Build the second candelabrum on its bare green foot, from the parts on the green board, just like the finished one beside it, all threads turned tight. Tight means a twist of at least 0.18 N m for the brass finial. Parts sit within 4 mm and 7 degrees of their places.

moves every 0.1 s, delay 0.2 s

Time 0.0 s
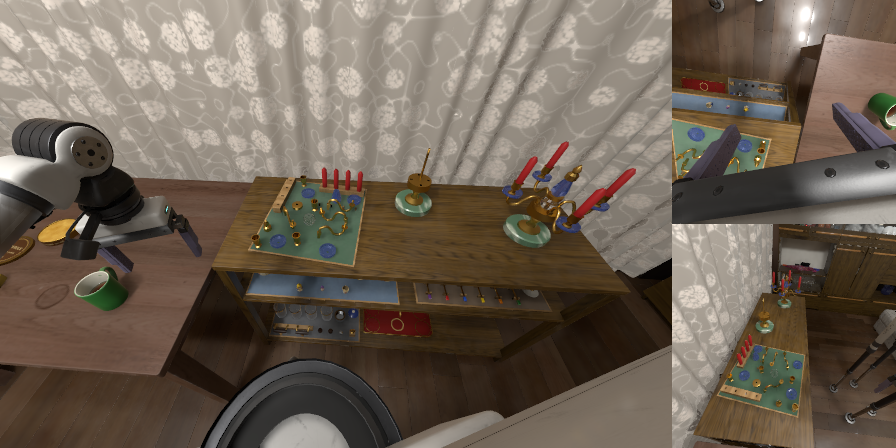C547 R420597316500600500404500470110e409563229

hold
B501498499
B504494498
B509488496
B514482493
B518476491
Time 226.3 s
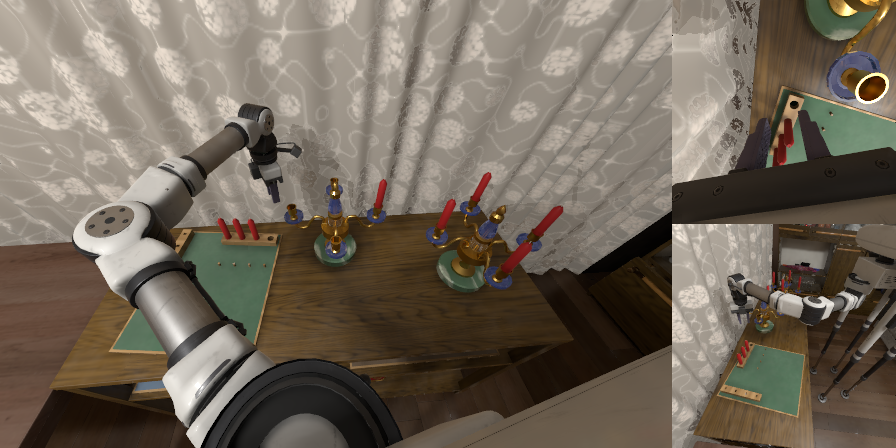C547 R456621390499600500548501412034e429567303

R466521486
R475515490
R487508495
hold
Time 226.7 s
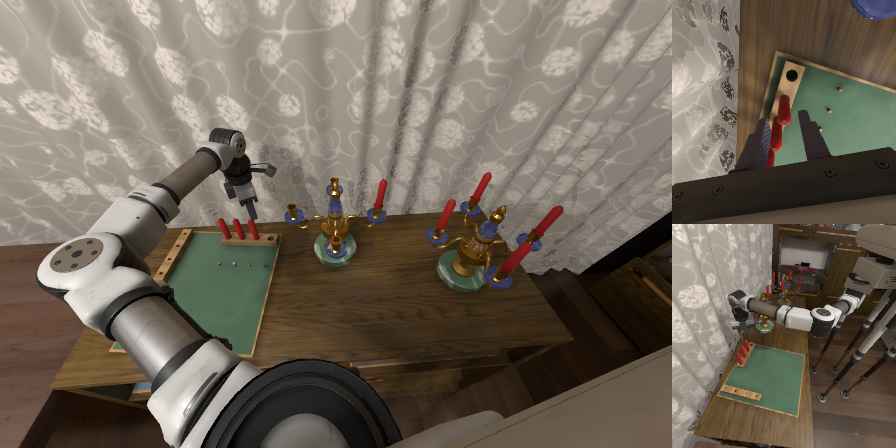C547 R437633383500600500547500412034e421573294

R500500500
hold
R500501500
R501510501
R501519501500500499500
R500525501
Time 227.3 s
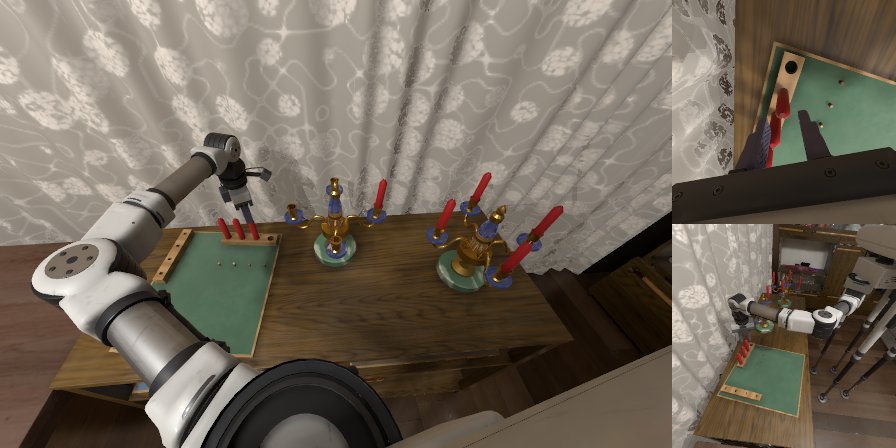C547 R435634382499600500547500412034e419574292

R499526500
R500522500
R500516500
R500508500
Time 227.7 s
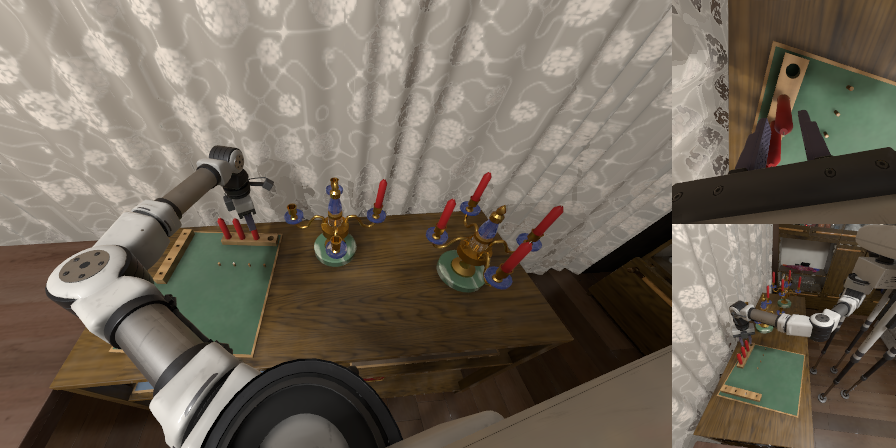C547 R435644382500600500547500412034e420579292

hold
hold
R499500500500500500495
hold
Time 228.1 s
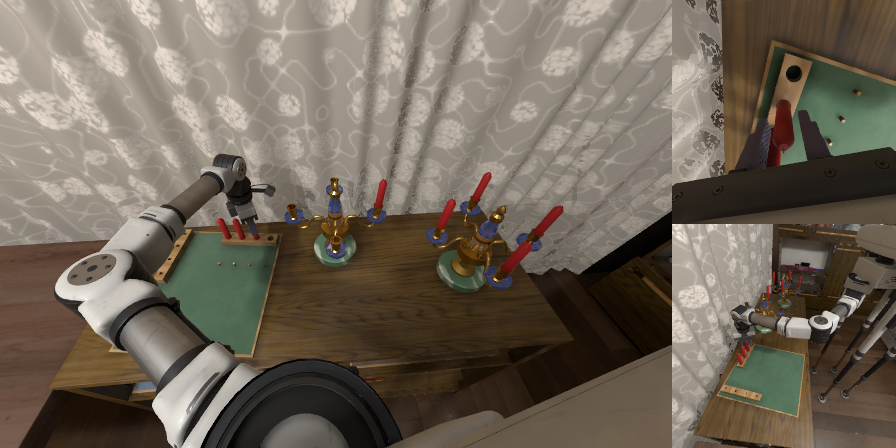C547 R435648382500600500547500412034e420581293

R500500500
hold
R500500500500500500495
hold
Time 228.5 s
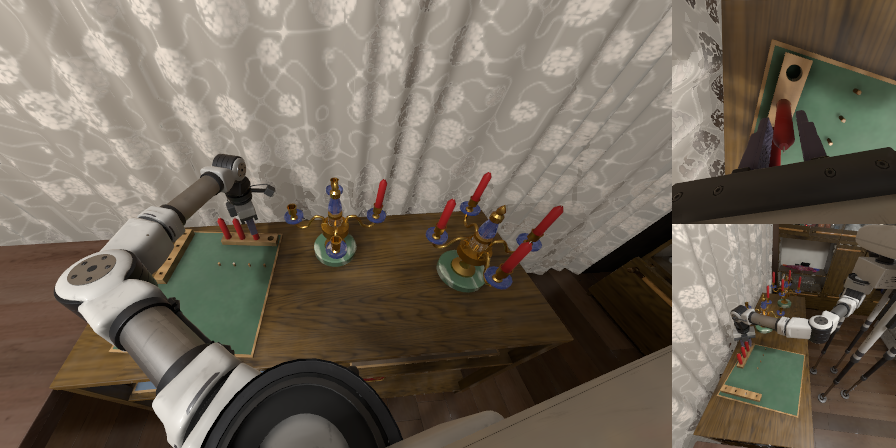C547 R435648382500600500547500412029e420581292

R500500500500500500495
hold
R500500500500500500495
hold
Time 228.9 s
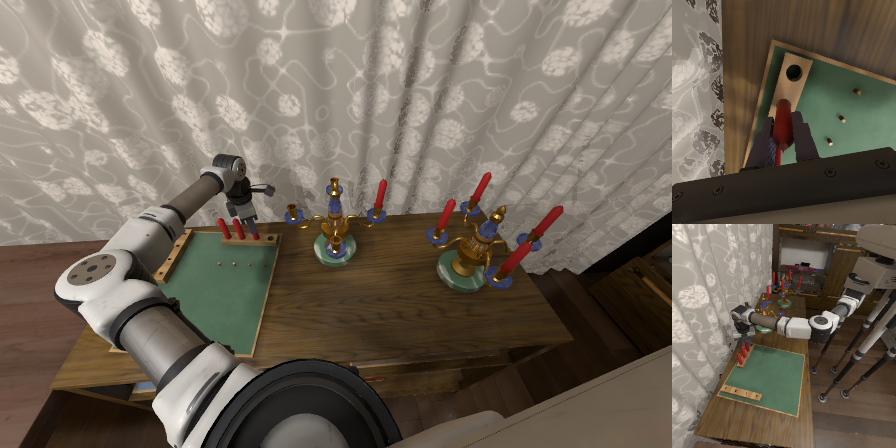C547 R435648382500600500547500412020e420581292

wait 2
R500486500500500500505
R501471500
R506458497
R512453493
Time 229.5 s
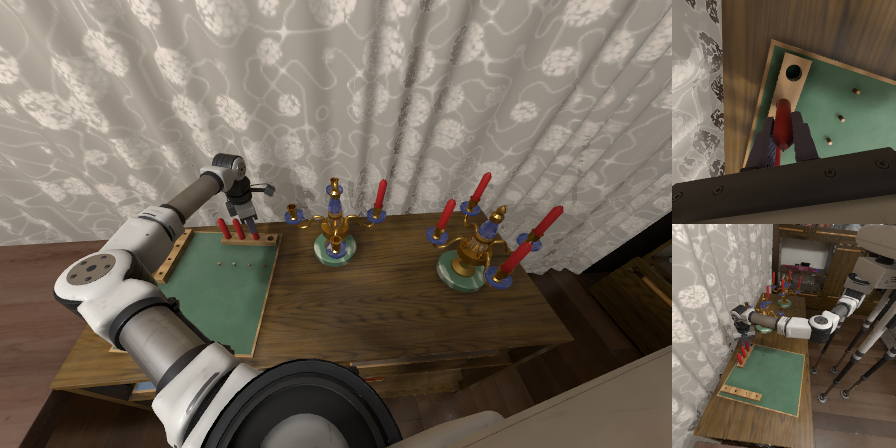C547 R435648382500600500547500412019e420580292

R520453488500499500500
R527456485
R530459483500499500500
R531460482e499482493
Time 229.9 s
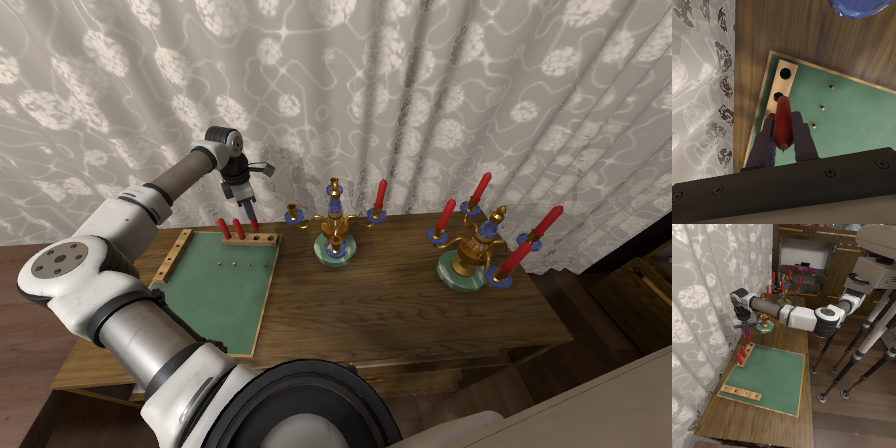C547 R439629380500600501547501412019e419570290

R533462481501499500500
R535466479
R538471477
R541475477500499499500
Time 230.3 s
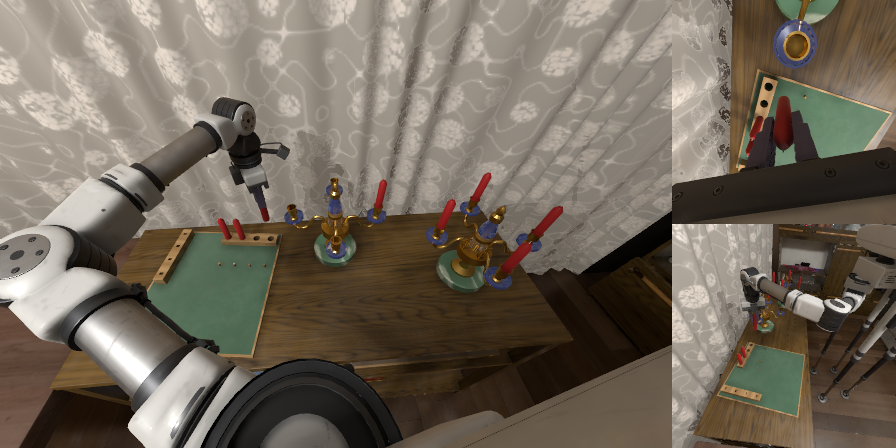C547 R454609371500600502549502413019e418562287

R544481476
R545486474500499500500
R546491474
R547494474500499500500
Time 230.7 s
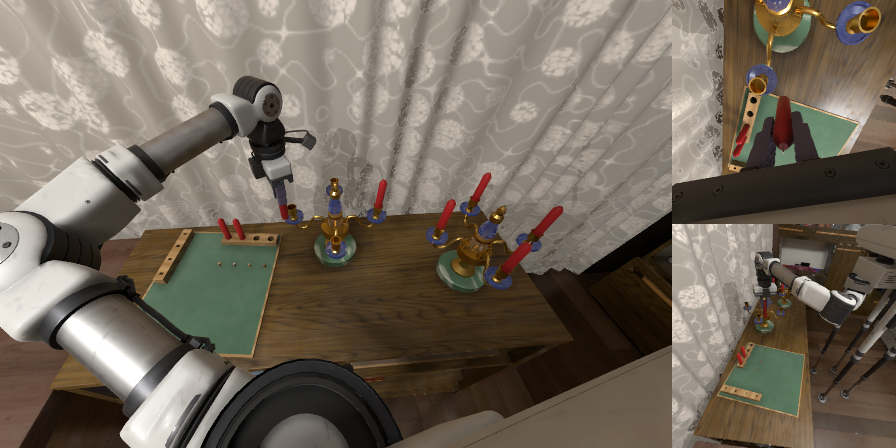C547 R471598361500600503550503413019e419554286

R547496474
R544497475500499499500
R532504481
R520510488
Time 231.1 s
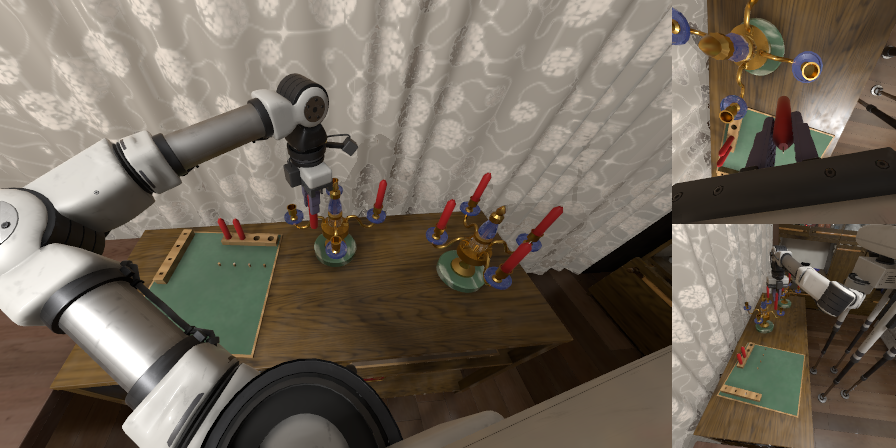C547 R492595349499600503551503414019e423549289

R509509495
hold
R500500500
hold
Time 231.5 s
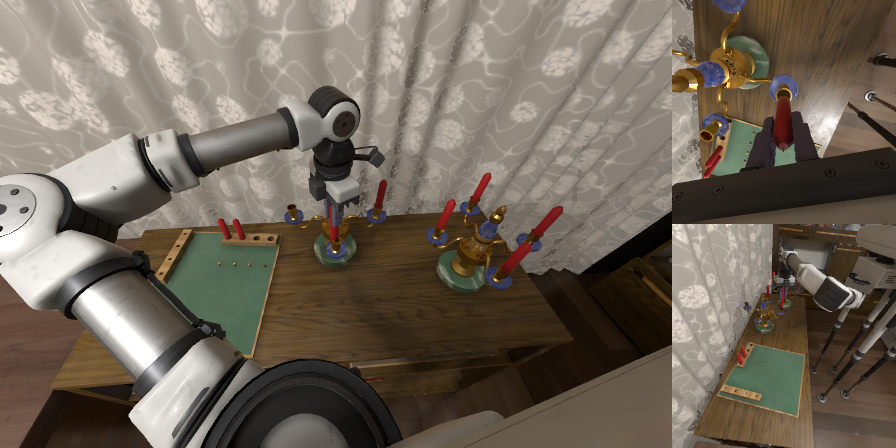C547 R501598343500600503551503414019e426548292

R500500500
R501502500501500500500
R502503501
R502503501
R502503501
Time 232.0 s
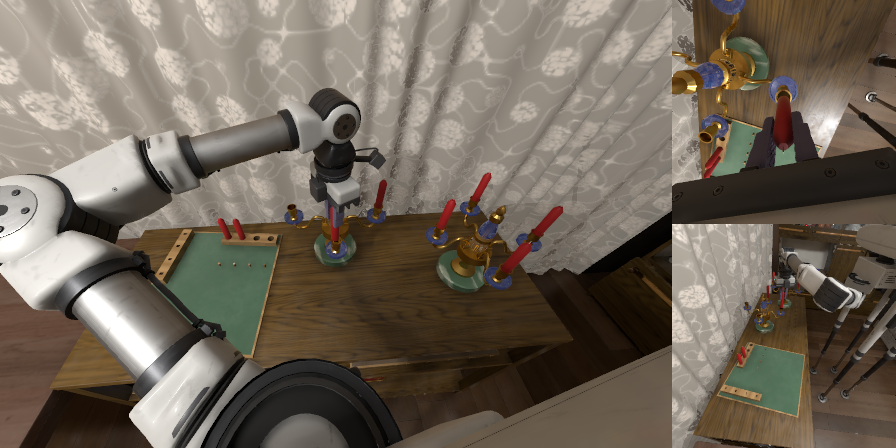C547 R502598343500600504551504414019e425548292

R501504500501500501500
R500504500
R500504500500500500500
R500505500
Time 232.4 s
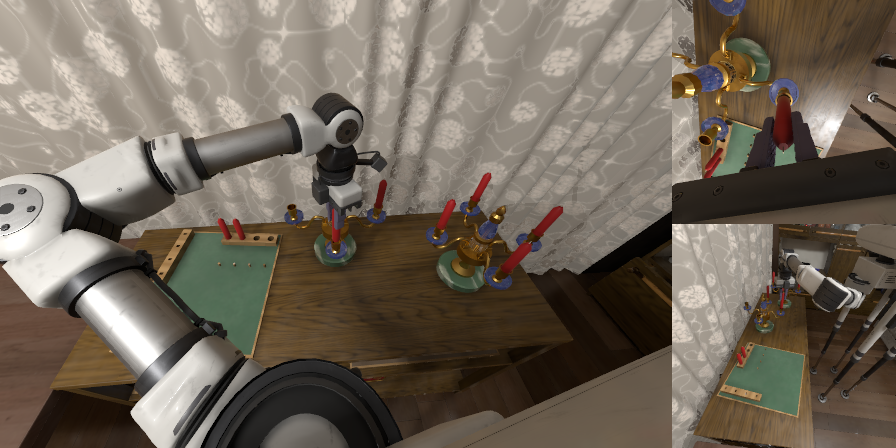C547 R502600343499600505551505414019e426548293

R500505500
R500505500
R500505500
R500505500
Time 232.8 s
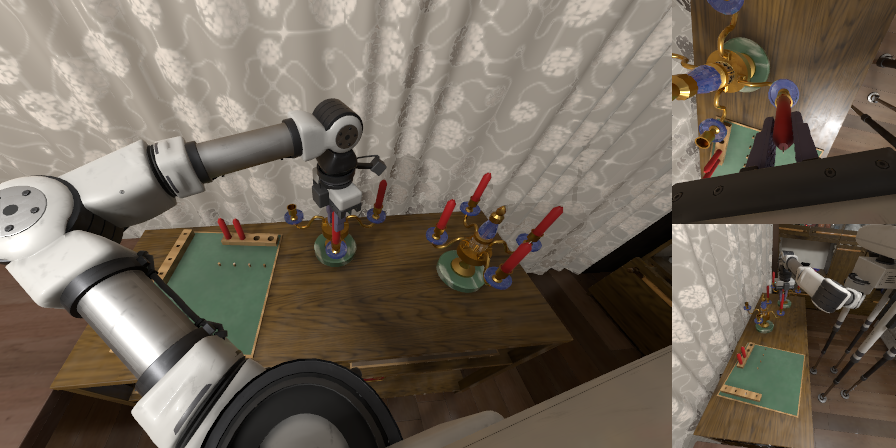C547 R502602343499600505551504414019e426549293

R500504500
R500504500
R500505501
R500505501
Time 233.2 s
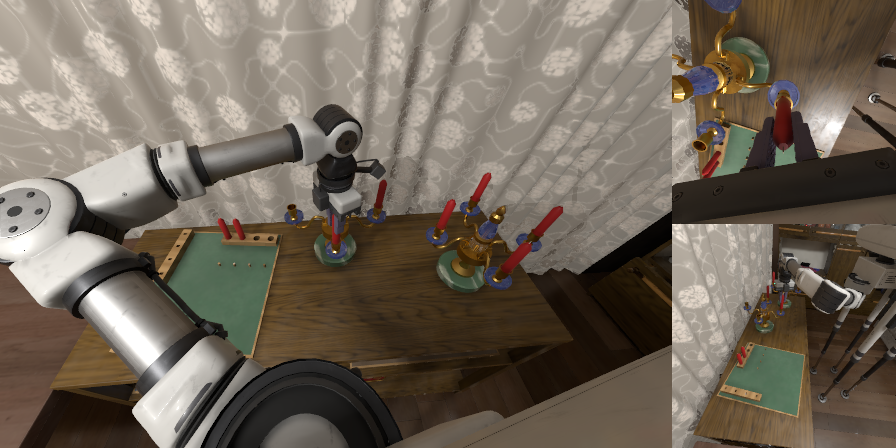C547 R502604343499600505551504414019e425550293

hold
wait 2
R500500500500500500515
hold
hold
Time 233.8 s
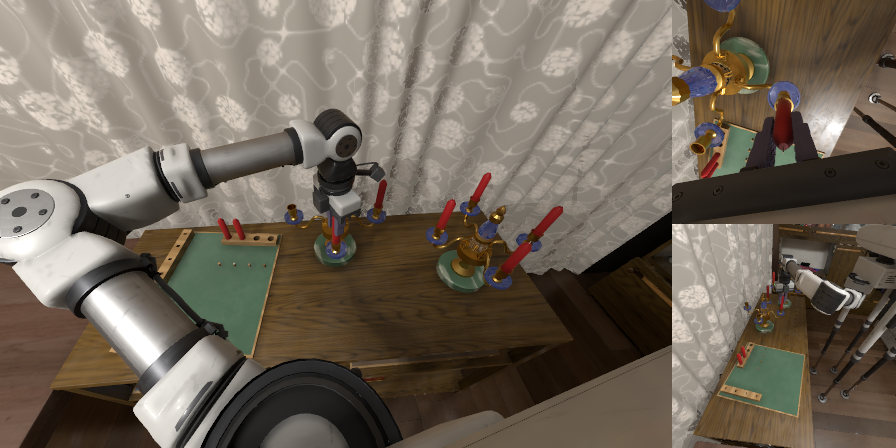C547 R503606344499600505551504414019e425551293

hold
hold
hold
hold
hold
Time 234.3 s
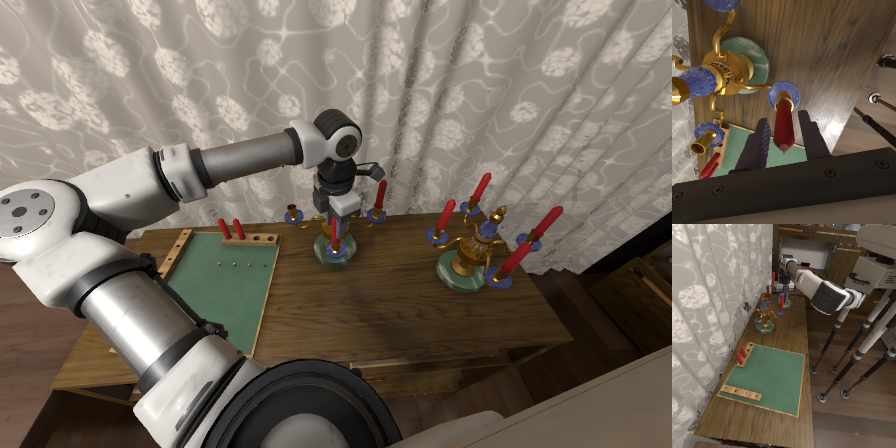C547 R503606344499600505551504414034e425551293

hold
hold
hold
hold
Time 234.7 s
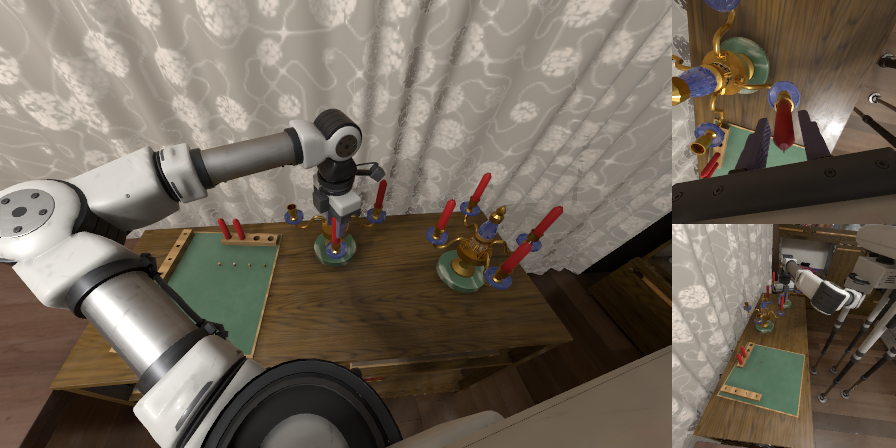C547 R503606344499600505551504414034e425551293

hold
R488499495
R474499489
R461501484499501500500
R452504484
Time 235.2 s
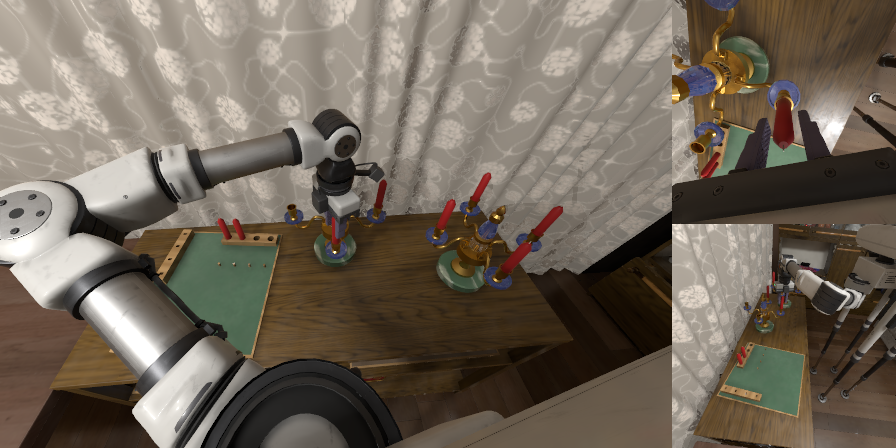C547 R500605343499600505551504414034e424551291

R448506494
R447507505499501500500
R449507517
R452508526499501500500
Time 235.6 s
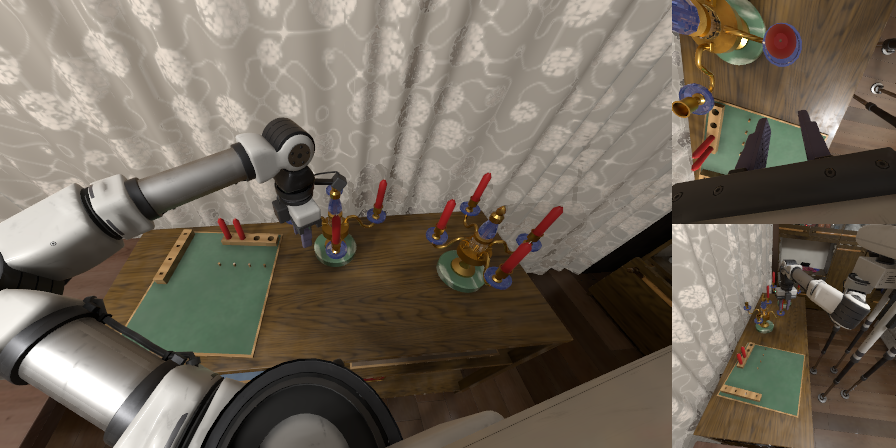C547 R481607338500600504550504414034e414555274

R455508531
R456507533
R457507535500501501500
R459507538
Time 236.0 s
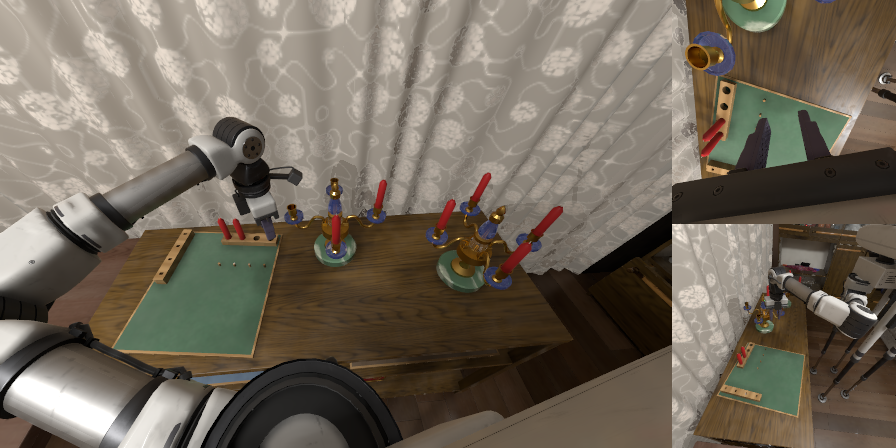C547 R460610348500600502549502413034e411561270

R460507539499501500500
R461507540
R462510540500501501500
R464515539500501501500
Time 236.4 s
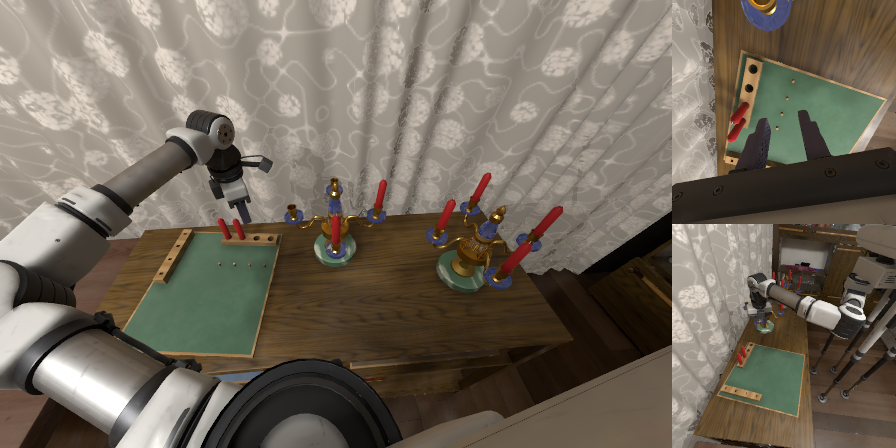C547 R441613363500600501548500412034e413563277

R472527532
R480539523
R489539513
R497531506
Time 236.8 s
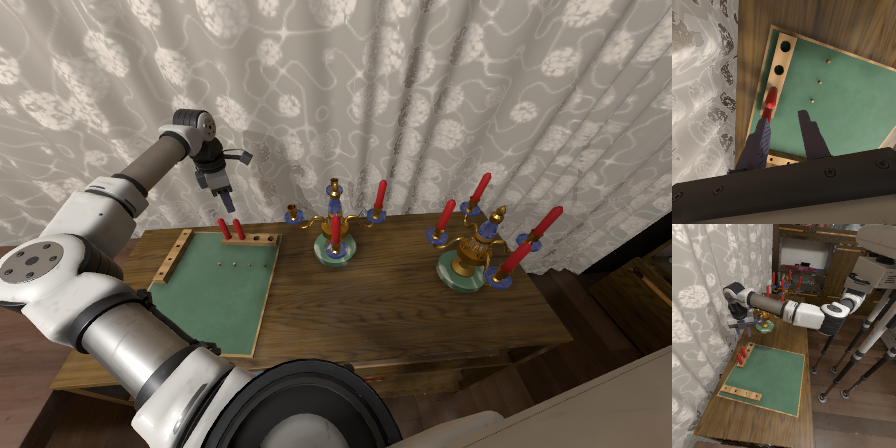C547 R426621379501600499547499412034e418568289

R501517502
hold
hold
hold
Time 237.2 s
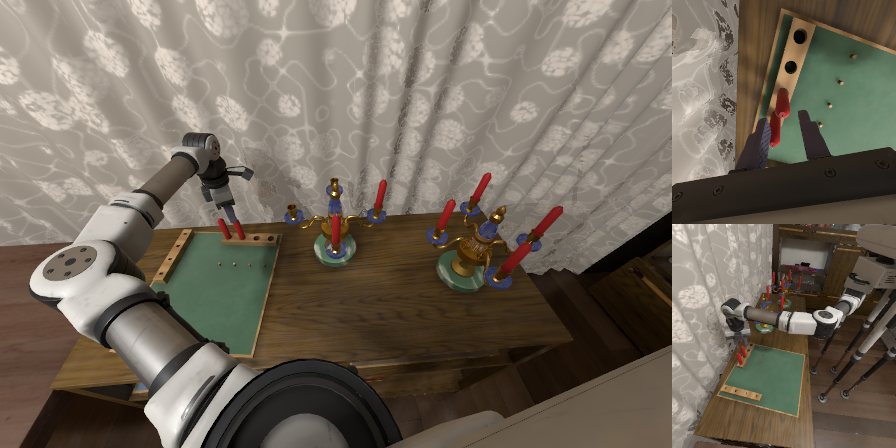C547 R423634382500600500547500412034e419575291

R501510501
R501520501
R500526501
R500526501
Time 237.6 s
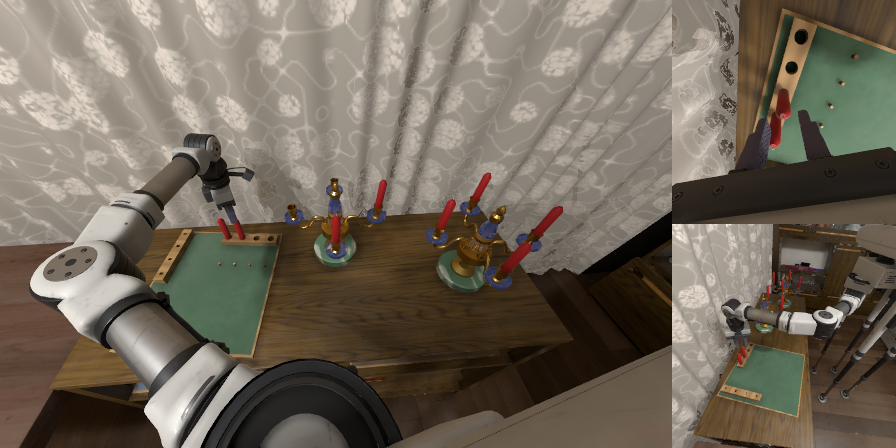C547 R423635382500600500547500412034e419575291

R500521501
R500515500e500511498
R500508500
hold
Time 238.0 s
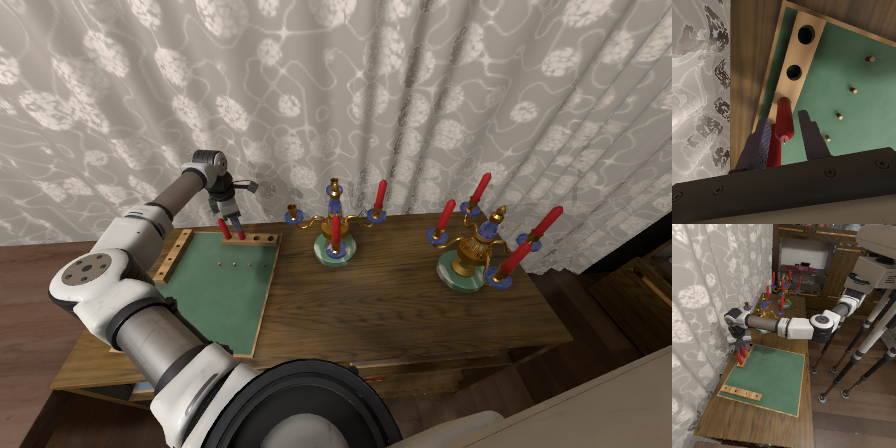C547 R423646383500600500547500412034e420580292

hold
R500500500500501499495
hold
R500500500500500500500
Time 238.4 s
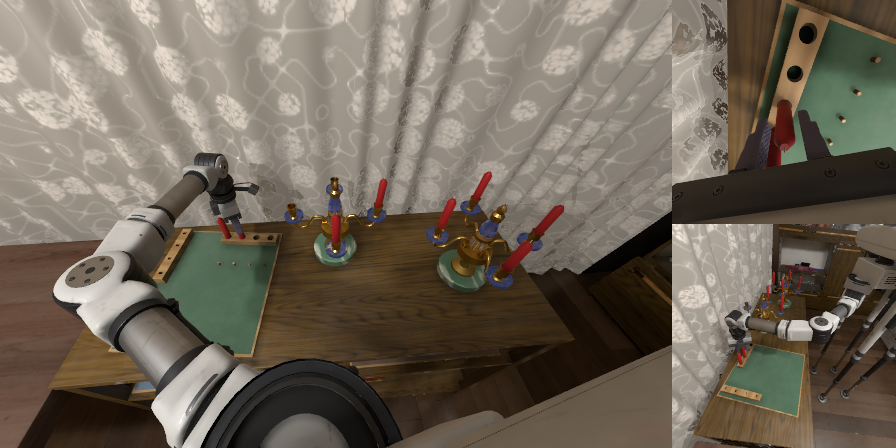C547 R423647383500600500547500412034e420582292

hold
R500500499500500500495
hold
R500500500500500500495
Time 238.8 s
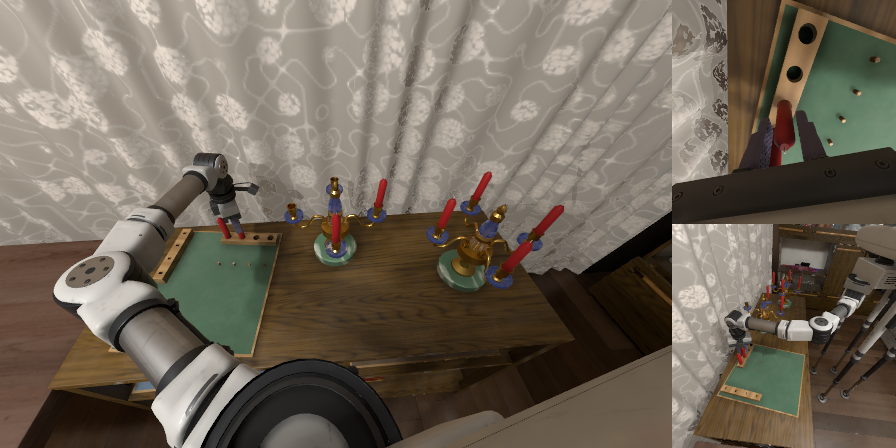C547 R423647383501600500547500411029e420582292

hold
R500500500500500500495
hold
R500500500500500500495
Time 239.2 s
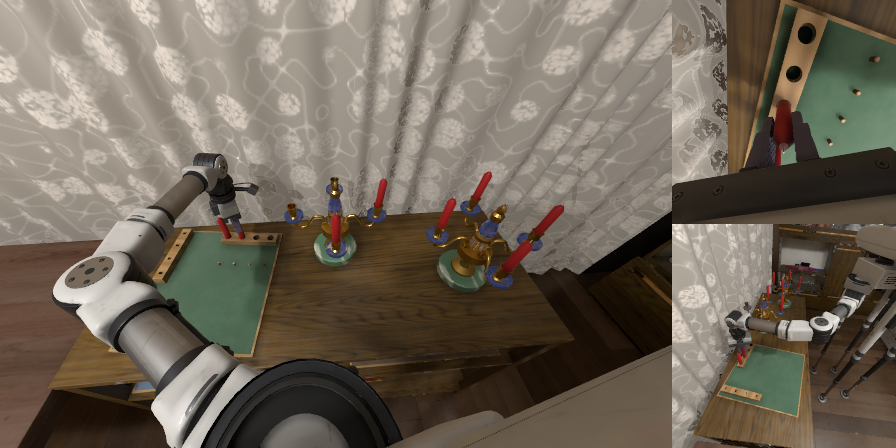C547 R423647383501600500546500411020e419582292

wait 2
R499487500
R500474500
R506462499500497500500
R513456498500493500500
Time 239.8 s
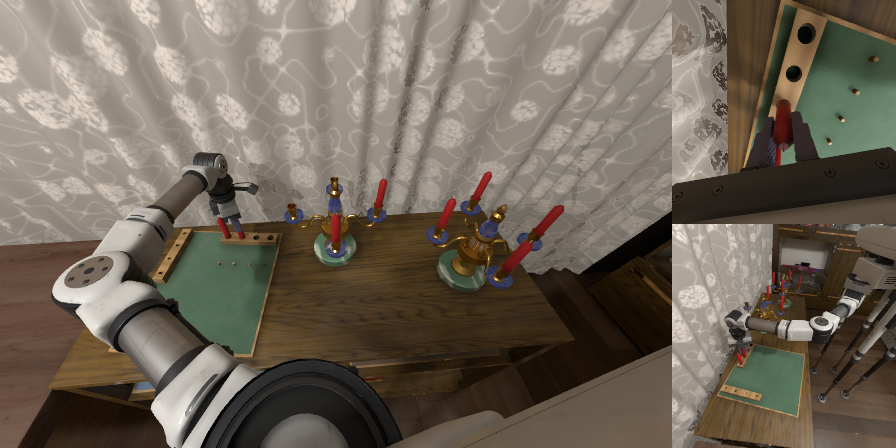C547 R423645383501600500546500411019e419581292

R522457496500489500500
R529462494499485499500
R533465493499483499500
R534466493499483499500
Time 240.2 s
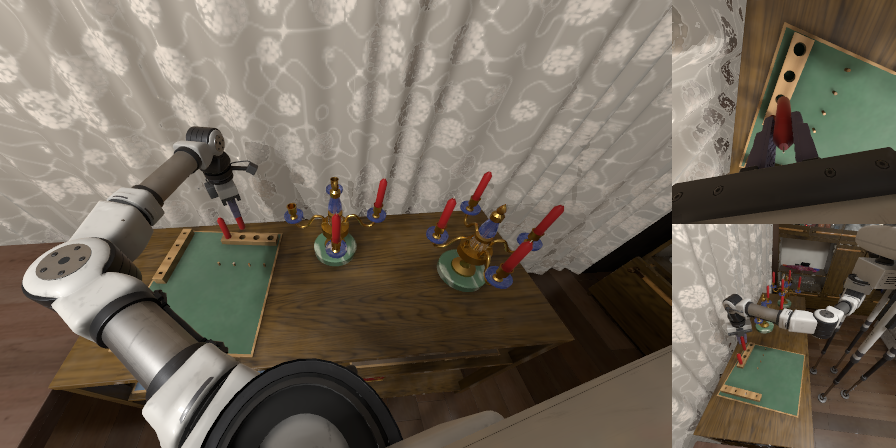C547 R429628382500600501555500416019e419571291

R534466494499483499500
R535466494499483499500
R535466494500483499500
R534466493500483499500
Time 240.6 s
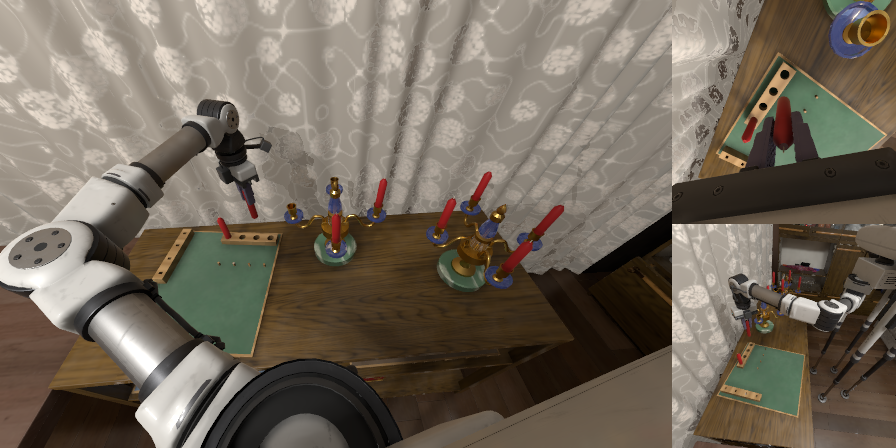C547 R443613379502600500574499433019e420563291

R534466493499483499500
R534469493499483499500e509484508
R533478494499483499500
R530491495499484499500
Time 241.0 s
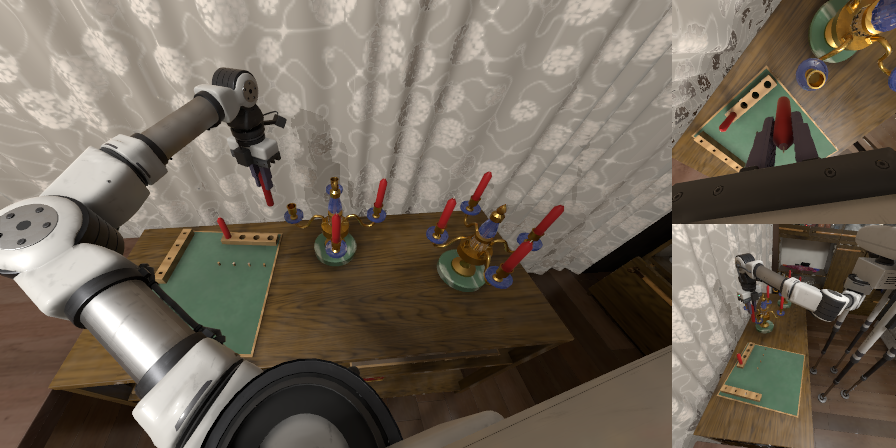C547 R458598376503600500589498454019e423554292

R518507497499490499500
R507518499
R501514500
R500505500
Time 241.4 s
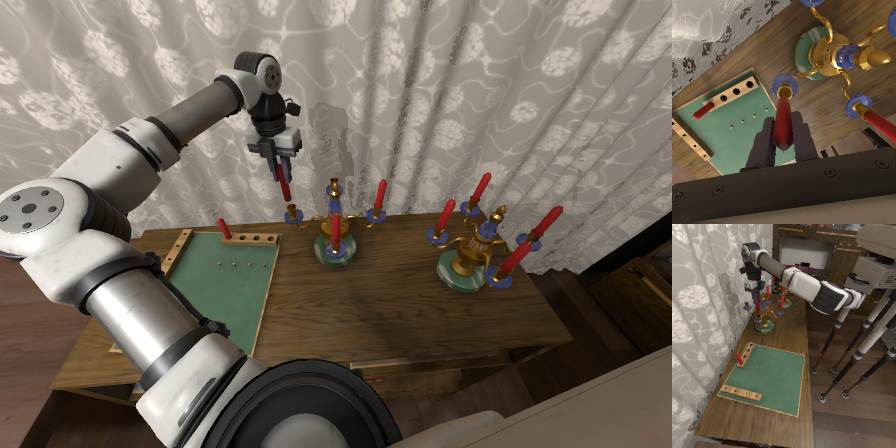C547 R470594373504600500597496474019e426552295

hold
hold
hold
R500501501
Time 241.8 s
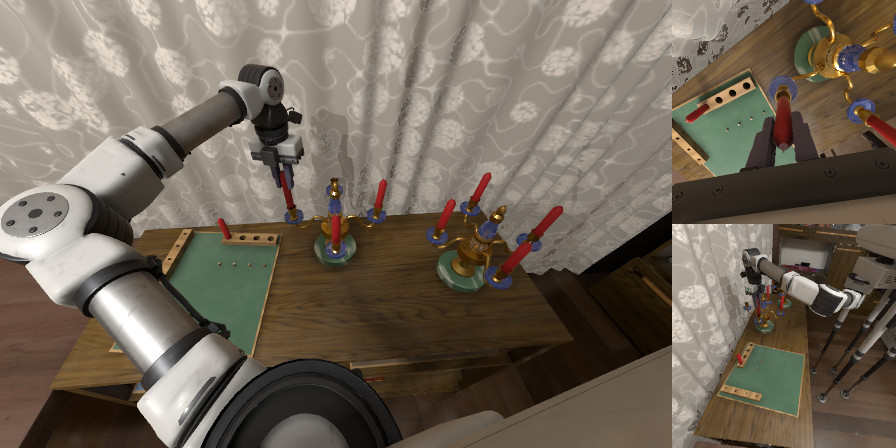C547 R471597373504600499597496475019e425553295

R500503502
R501504502
R501503502
R501503501
R500504500
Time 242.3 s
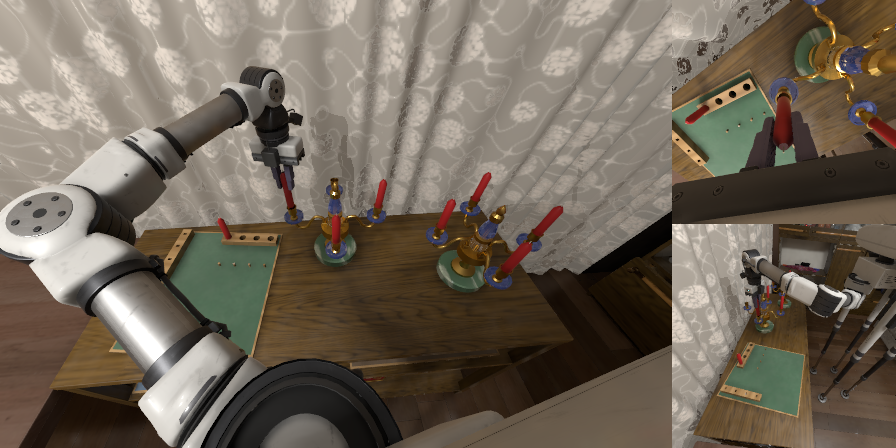C547 R471599374504600499597496475019e425554295

R500505500
R500505500
R501505500
R500505500
